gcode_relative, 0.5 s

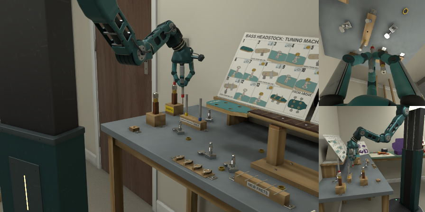R 645 -27 1033, 7 1 -100, -81 58 -5, 4, tips 0 -10 152, 9 5 152, -9 5 152. Base. Camera -754 -760 1362, 82 50 -26, 52 -85 0

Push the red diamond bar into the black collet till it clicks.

G91 G1 X-30.4 Y92.4 Z61.5 A0.1 B-0.3 C-22.9 S13.2
M100 (thumb) 0.0 1.6 -1.1
M100 (index) -1.5 -1.0 -2.0
M100 (middle) 2.0 -1.0 -2.0
